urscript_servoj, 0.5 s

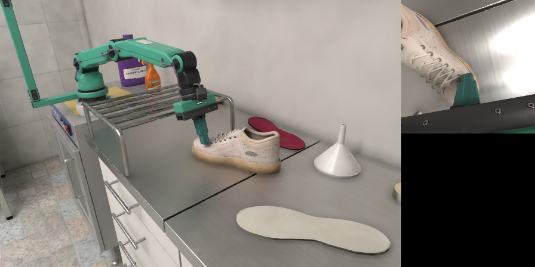R joints -7 72 24 67 -170, 732 90 71, 29 4 -96, -4 -100 -5, 0. Camera 1320 -330 426, -75 52 -42, 59 81 -5
servoj([-0.1219, 1.2554, 0.4202, 1.1710, -2.9682])
rq_move(255)

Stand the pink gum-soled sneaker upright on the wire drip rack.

servoj([-0.1824, 1.2584, 0.4081, 1.2349, -2.9625])
